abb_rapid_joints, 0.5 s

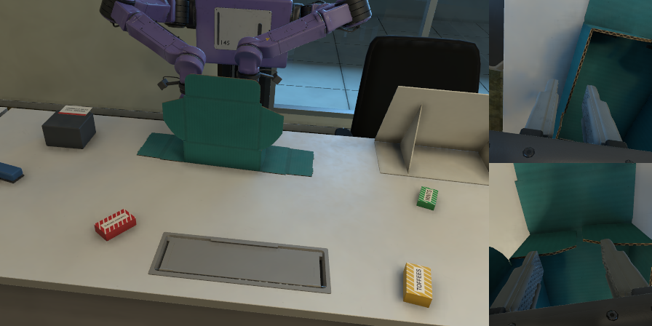R joints 109 31 63 96 -52 -85 -5, 515 -114 821, 3 0 -100, -100 3 -3, 67. L joints 115 24 62 107 -48 -81 7, 439 47 834, 1 0 -100, 100 1 1, 30. Torso joints 633. Base. Camera 1692 118 1483, -84 -5 -55, -8 100 4
T_ROB_R: MoveAbsJ [109.2,31.2,63.1,96.1,-51.6,-85.1,-4.6], vmax, fine, tool0;
T_ROB_R: g_MoveTo 66.8;
T_ROB_L: MoveAbsJ [115.5,24.1,62.4,106.9,-48.5,-81.1,7.3], vmax, fine, tool0;
T_ROB_L: g_MoveTo 29.6;
Set_torso [632.6];
Set_base [0.0,0.0,0.0];

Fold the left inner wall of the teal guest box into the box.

T_ROB_R: MoveAbsJ [107.0,30.6,62.8,93.9,-51.2,-84.8,-6.4], vmax, fine, tool0;
T_ROB_R: g_MoveTo 68.1;
T_ROB_L: MoveAbsJ [117.6,35.4,57.1,102.9,-46.3,-83.9,10.2], vmax, fine, tool0;
